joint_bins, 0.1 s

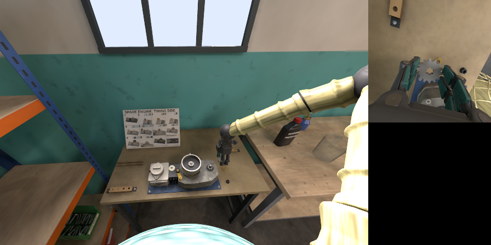R joints 125 41 25 120 -82 -48 -30, 607 -293 893, -4 -5 -100, -100 1 4, 55. Torso joints 713. Camera 137 -7 1574, 79 -6 -61, -7 -100 0

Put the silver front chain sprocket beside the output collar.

134 130 131 134 129 124 108 103 128
